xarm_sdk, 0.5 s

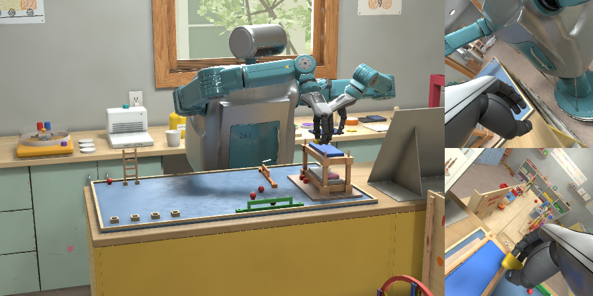R 627 -10 177, -3 -1 -100, 99 -10 -3, 23, tips 15 26 124, 24 65 125, 6 64 125. L 338 224 120, 0 0 -100, 23 97 0, 22, tips 15 -28 124, 23 -65 125, 6 -65 125. Base. Camera 2159 -974 591, -89 38 -24, 39 92 -1
right.set_servo_cartesian([626.9, -9.6, 177.0, -178.5, 1.0, 84.0])
right.set_gripper_position(206)
right.move_thumb(14.9, 26.5, 124.3)
right.move_index(23.9, 65.1, 125.0)
right.move_middle(6.0, 64.4, 125.3)
left.set_servo_cartesian([338.0, 223.8, 120.4, -179.9, 0.0, 166.5])
left.set_gripper_position(195)
left.move_thumb(15.3, -28.3, 124.4)
left.move_index(23.5, -65.4, 125.2)
left.move_middle(6.5, -65.3, 125.0)
base.move(0.0, 0.0, 0.0)

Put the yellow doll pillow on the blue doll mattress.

right.set_servo_cartesian([638.2, 25.4, 163.3, -178.9, 0.5, 79.9])
right.set_gripper_position(77)
right.move_thumb(15.4, 39.5, 121.3)
right.move_index(23.2, 60.2, 123.7)
right.move_middle(5.7, 57.4, 122.7)
left.set_servo_cartesian([337.9, 223.6, 120.6, -179.8, 0.0, 166.5])
left.set_gripper_position(198)
left.move_thumb(15.4, -28.1, 124.4)
left.move_index(23.5, -64.8, 125.7)
left.move_middle(6.5, -65.5, 124.9)
base.move(-0.1, -0.1, 0.0)
